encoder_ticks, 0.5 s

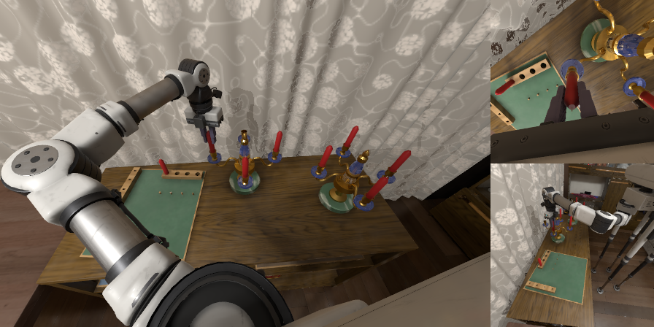R joints -44 103 84 93 74 94 -19, 764 -49 1037, -2 -4 -100, -53 -85 4, 19. Torso joints 653. Base. Camera 246 -23 1445, 66 -20 -73, -29 -96 0
1552,3221,3001,3109,2892,3122,1828,19,653,0,0,2048

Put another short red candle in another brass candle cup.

1551,3218,3004,3111,2895,3119,1827,34,653,0,0,2048
